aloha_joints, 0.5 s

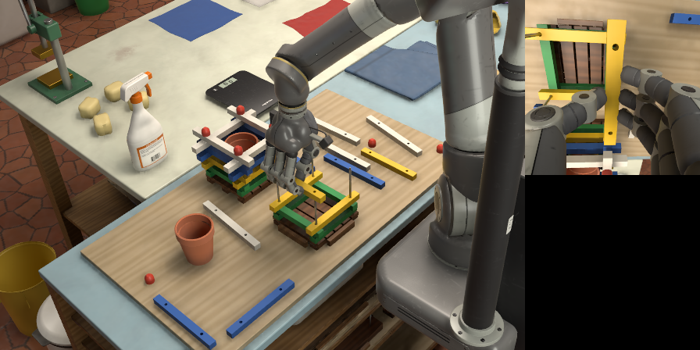R joints 46 15 54 124 -27 56 -88, 475 42 191, 0 5 -100, 1 100 5, 12, tips 0 -18 175, 30 17 178, 0 17 178, -30 17 178. Torso joints 746. Base. Camera -416 905 1244, 58 -50 -64, -70 -71 -9
[0.795, 0.262, 0.947, 2.158, -0.474, 0.973, -1.542, 0.08, 0.000, -0.018, 0.175, 0.030, 0.017, 0.178, 0.000, 0.017, 0.178, -0.030, 0.017, 0.178, 0.746, 0.000, 0.000, 0.000]

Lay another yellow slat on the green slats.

[0.660, 0.413, 0.817, 2.212, -0.603, 0.780, -1.335, 0.00, 0.000, 0.004, 0.165, 0.030, 0.004, 0.173, 0.000, 0.003, 0.173, -0.030, 0.004, 0.173, 0.746, 0.000, 0.000, 0.000]
